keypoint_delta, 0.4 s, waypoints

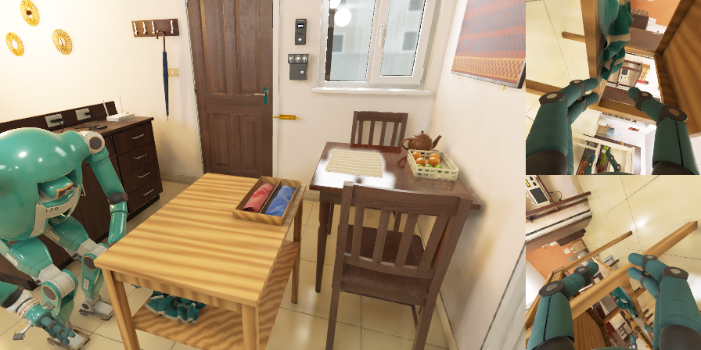R -672 867 675, 84 47 -28, -32 83 46, 41, tips 0 -30 145, 12 29 146, -12 28 146. L -524 870 944, 75 15 -65, 20 -98 1, 42, tips 0 30 146, 12 -29 147, -12 -29 147. Base. Camera 1356, 0 39 92, 100 1 0

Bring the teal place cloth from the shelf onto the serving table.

R500500500501496499498503503t500500500i500500500m500500500 L497525548545508579545517588t500500500i500500500m500500500 B500500500
